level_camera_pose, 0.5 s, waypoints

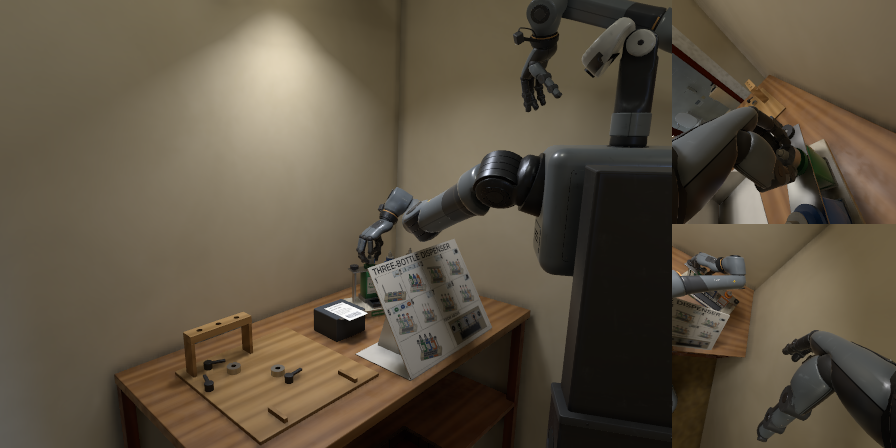R 540 -38 1251, 36 92 -18, -11 23 97, 96, tips 17 -13 122, 29 106 123, 6 107 125, -18 107 121. L 115 471 1522, -1 100 -1, 84 1 54, 27, tips 16 -26 123, 26 -70 125, 6 -67 124, -13 -40 63. Base. Camera 653, 0 23 97, 100 1 0
R635491563536592482489523597096t500500500i500500500m500500500r500500500 L529618631499600499584501554027t500500500i500500500m500500500r500500500 B500500500

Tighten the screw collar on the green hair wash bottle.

R635490563 L528618631499600499597501476011t506465486i499518495m500516493r500500495
